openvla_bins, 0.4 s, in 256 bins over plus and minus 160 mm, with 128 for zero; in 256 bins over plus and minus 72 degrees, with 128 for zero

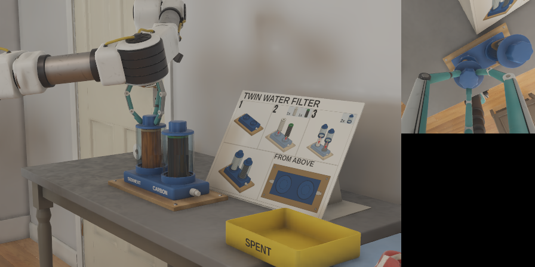R -139 -39 1739, 1 99 16, -38 16 -91, 41, tips 0 -26 198, 25 14 199, -21 15 199. Camera 444, -1 -99 -17

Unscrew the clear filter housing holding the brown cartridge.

128 128 128 127 50 115 37 128 128 128 128 128 128 128 128 128
